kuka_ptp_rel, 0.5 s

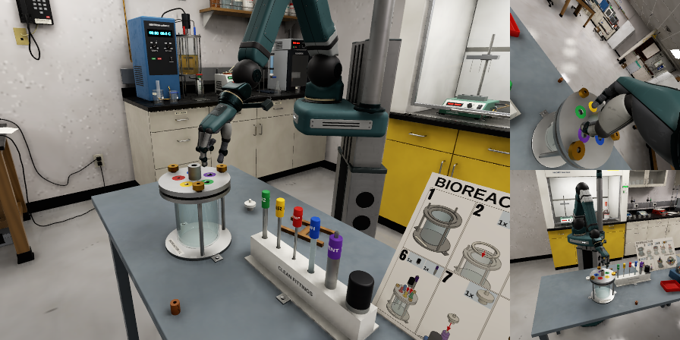R joints -51 25 127 -15 -5, 366 404 239, 10 4 -99, 56 82 9, 22, tips 15 21 124, 15 73 126, 6 44 74. Torso joints 738. Base. Camera 206 1105 478, 7 -93 -35, -100 -8 1

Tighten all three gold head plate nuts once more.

PTP_REL {A1 0.48, A2 -3.05, A3 6.41, A4 -3.71, A5 -15.87}
GRIP(21.8)
